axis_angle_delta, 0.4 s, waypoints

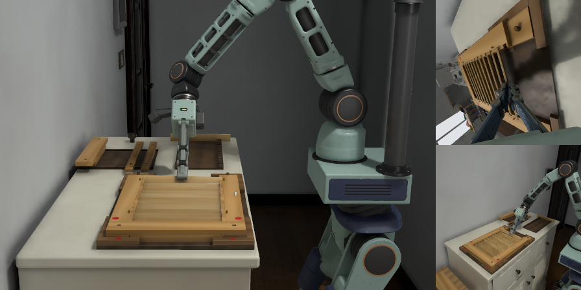R 454 190 38, 0 66 -75, 0 -75 -66, 4. Base. Camera 389 1626 480, -1 -97 -25, -100 1 1

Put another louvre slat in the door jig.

position: 0.0 0.6 -0.8; rotation: -0.95 -0.23 -0.23 0.2; gripper: 1.9
base: 0.0 0.0 0.0
